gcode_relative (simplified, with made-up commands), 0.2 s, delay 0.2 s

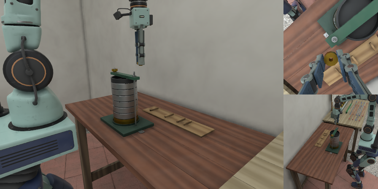R 416 15 317, 1 0 -100, 42 91 0, 28. Base. Camera -24 -561 373, 59 76 -27, 79 -62 -2

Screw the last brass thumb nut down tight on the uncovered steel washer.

G91 G1 X-11.2 Y10.0 Z-4.9 A-0.1 B-0.1 C7.3 S1.4
